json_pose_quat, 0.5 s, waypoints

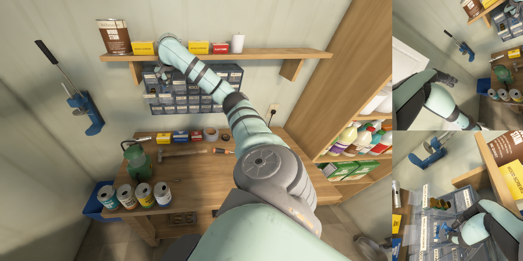R 563 -439 428, 11 -31 -95, 99 -2 12, 3, tips 13 27 104, 13 48 105, 5 38 53. L 281 -9 626, 0 0 -100, -100 0 0, 81, tips 13 10 103, 18 -89 104, 3 -89 105. Camera 50 -66 669, 50 -58 -65, -76 -65 0
{"right": {"position": [0.563, -0.439, 0.428], "rotation": [0.150, 0.710, 0.685, -0.067], "gripper": 0.003, "thumb": [0.013, 0.027, 0.104], "index": [0.013, 0.048, 0.105], "middle": [0.005, 0.038, 0.053]}, "left": {"position": [0.281, -0.009, 0.626], "rotation": [0.000, -0.707, 0.707, 0.001], "gripper": 0.081, "thumb": [0.013, 0.010, 0.103], "index": [0.018, -0.089, 0.104], "middle": [0.003, -0.089, 0.105]}}

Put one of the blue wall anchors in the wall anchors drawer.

{"right": {"position": [0.565, -0.444, 0.377], "rotation": [0.097, 0.717, 0.688, -0.056], "gripper": 0.000, "thumb": [0.014, 0.034, 0.102], "index": [0.015, 0.041, 0.103]}, "left": {"position": [0.281, -0.010, 0.626]}}
